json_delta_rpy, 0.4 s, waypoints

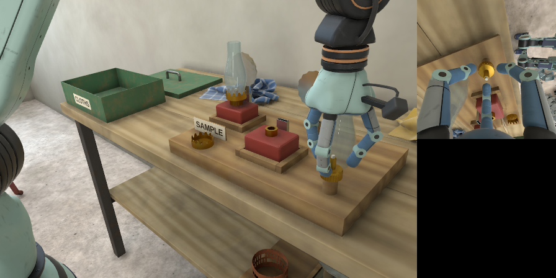R 440 -199 99, -1 0 -100, -75 66 1, 43, tips 0 -30 146, 26 15 147, -26 15 146. Base. Camera 44 -460 370, 48 76 -44, 82 -57 -8

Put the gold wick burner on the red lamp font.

{"arm": {"position": {"x": -0.3, "y": -0.7, "z": -13.2}, "rotation": {"roll": -0.1, "pitch": -0.1, "yaw": 0.0}, "thumb": {"thumb_x": 0.0, "thumb_y": 0.1, "thumb_z": 0.2}, "index": {"index_x": 0.5, "index_y": 0.2, "index_z": 0.2}, "middle": {"middle_x": -0.7, "middle_y": 0.6, "middle_z": 0.7}}, "base": {"forward": -0.2, "left": 0.1, "turn_left": 0.0}}
